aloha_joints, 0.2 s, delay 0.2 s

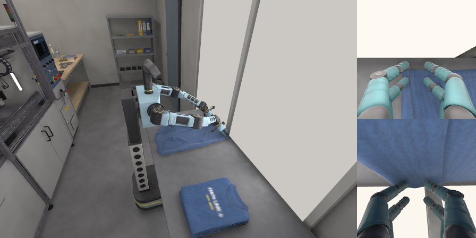R joints 78 14 -108 52 55 -41 -26, 710 -122 855, 63 -1 -78, 1 100 0, 30, tips 19 -23 131, 19 23 131, -19 23 131, -19 -23 131. L joints 74 16 -98 54 -129 45 -32, 703 119 856, 61 -1 -79, -1 -100 0, 30, tips 19 23 131, 19 -23 131, -19 -24 131, -19 23 131. Torso joints 729. Base. Camera -56 -1149 1810, 24 80 -56, 96 -28 1
[1.284, 0.277, -1.716, 0.941, -2.254, 0.779, -0.556, 0.26, 0.019, 0.023, 0.131, 0.019, -0.023, 0.131, -0.019, -0.024, 0.131, -0.019, 0.023, 0.131, 1.354, 0.238, -1.884, 0.902, 0.958, -0.715, -0.454, 0.27, 0.019, -0.023, 0.131, 0.019, 0.023, 0.131, -0.019, 0.023, 0.131, -0.019, -0.023, 0.131, 0.729, 0.000, 0.000, 0.000]

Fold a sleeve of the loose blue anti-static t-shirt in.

[1.264, 0.259, -1.720, 0.901, -2.260, 0.753, -0.559, 0.27, 0.019, 0.023, 0.131, 0.019, -0.023, 0.131, -0.019, -0.023, 0.131, -0.019, 0.023, 0.131, 1.337, 0.250, -1.884, 0.896, 0.946, -0.696, -0.455, 0.27, 0.019, -0.023, 0.131, 0.019, 0.023, 0.131, -0.019, 0.023, 0.131, -0.019, -0.023, 0.131, 0.729, 0.000, 0.000, 0.000]
